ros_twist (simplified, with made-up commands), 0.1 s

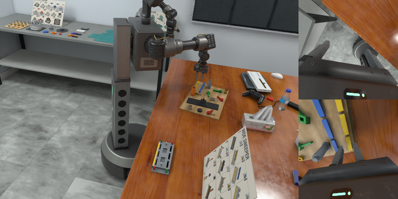R 536 19 67, 0 0 -100, -80 61 0, 30. L 400 477 192, 0 0 -100, 0 -100 0, 110. Base. Camera -354 -1650 975, 23 82 -53, 97 -23 7

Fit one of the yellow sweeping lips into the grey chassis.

right_twist: {linear: {x: -0.004, y: 0.010, z: -0.040}, angular: {x: 0.00, y: 0.00, z: 0.00}}
right_gripper: {position: 0.030}
left_twist: {linear: {x: 0.000, y: 0.000, z: 0.000}, angular: {x: 0.00, y: 0.00, z: 0.00}}
left_gripper: {position: 0.110}
cmd_vel: {linear: {x: 0.000, y: 0.000}, angular: {z: 0.00}}
